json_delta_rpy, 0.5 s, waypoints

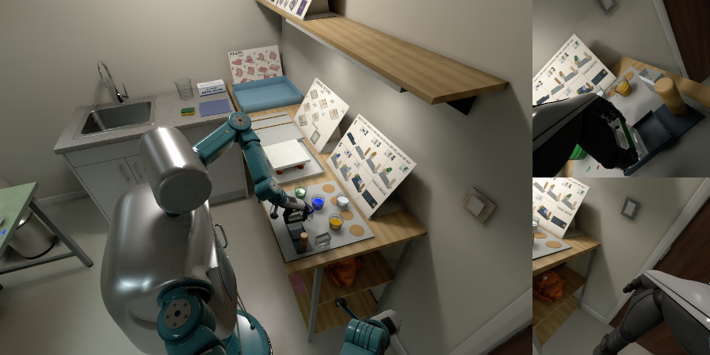R 492 -293 1027, 0 28 -96, 100 2 0, 71, tips 15 -12 123, 16 105 124, 6 43 74. L 435 163 966, 1 0 -100, -100 -1 -1, 50, tips 12 -13 124, 20 -77 125, 3 -78 125. Base. Camera 183 -503 1832, 16 73 -66, 96 -26 -6

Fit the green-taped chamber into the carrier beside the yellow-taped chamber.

{"right": {"position": {"x": 2.3, "y": 0.6, "z": -0.4}, "rotation": {"roll": 0.0, "pitch": 0.1, "yaw": 0.0}, "thumb": {"thumb_x": -0.2, "thumb_y": 0.0, "thumb_z": 0.2}, "index": {"index_x": -0.3, "index_y": -0.6, "index_z": 0.2}, "middle": {"middle_x": 0.0, "middle_y": 0.0, "middle_z": -0.1}}, "left": {"position": {"x": -1.7, "y": 1.8, "z": -2.2}, "rotation": {"roll": 0.1, "pitch": 0.8, "yaw": -0.1}, "grip": 0.57, "thumb": {"thumb_x": 0.4, "thumb_y": 2.9, "thumb_z": 0.0}, "index": {"index_x": 0.0, "index_y": -1.9, "index_z": 0.1}, "middle": {"middle_x": -0.1, "middle_y": -3.1, "middle_z": 0.4}}, "base": {"forward": 0.1, "left": 0.1, "turn_left": 0.0}}
